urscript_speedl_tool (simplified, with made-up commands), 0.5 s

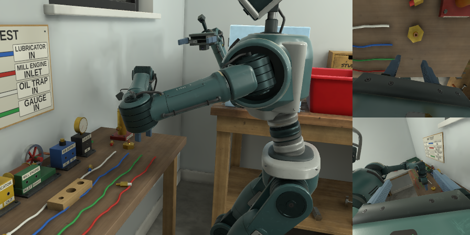R 72 72 1371, -45 7 -89, -88 10 46, 110. L -104 381 1128, 1 100 1, 49 -1 87, 54. Base. Camera 438, 1 27 96, 100 -2 0

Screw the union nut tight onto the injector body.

right: speedl(in_tool([0.000, 0.000, 0.000, 0.00, 0.00, 0.00]), a=5)
right: rq_move(0)
left: speedl(in_tool([0.100, -0.006, 0.000, 0.00, 0.00, 0.05]), a=5)
left: rq_move(129)
set_base([0.000, 0.000, 0.000])
